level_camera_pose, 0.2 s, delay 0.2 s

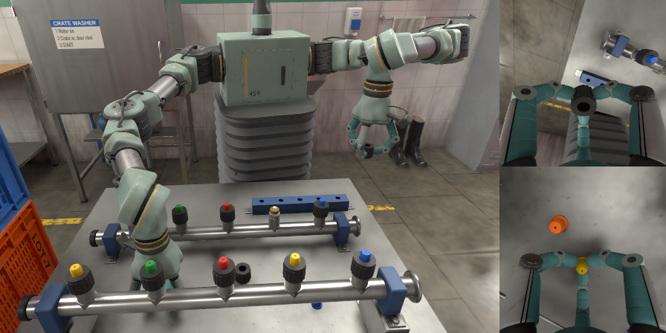R -178 543 425, 0 100 0, 88 0 48, 14, tips 0 -16 133, 13 7 134, -13 7 134. L 282 354 694, 0 100 0, -59 0 -81, 29, tips 0 23 131, 19 -10 131, -20 -10 131. Base. Camera 549, -1 49 87, 100 1 0
R456636356500600500588500548014t500500500i500500500m500500500 L570589423500600500441500419029t500500500i500500500m500500500 B500500500

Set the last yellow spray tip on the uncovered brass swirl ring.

R467618365500600500588500548000t500505496i493496494m507495494 L570589424500600500441500419014t500494497i492505495m508505495
